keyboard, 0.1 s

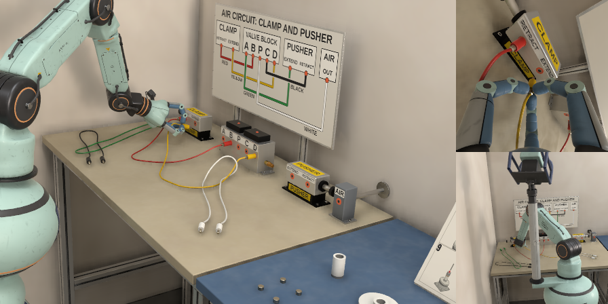R -119 619 1955, 76 48 45, 65 -44 -62, 8, tips 0 -13 132, 9 5 132, -11 5 131. Base. Camera 671, 2 34 94, 100 -4 0

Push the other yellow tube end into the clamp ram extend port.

> w1 i2 l4 x8 thumb 0 1 0 index -1 -1 0
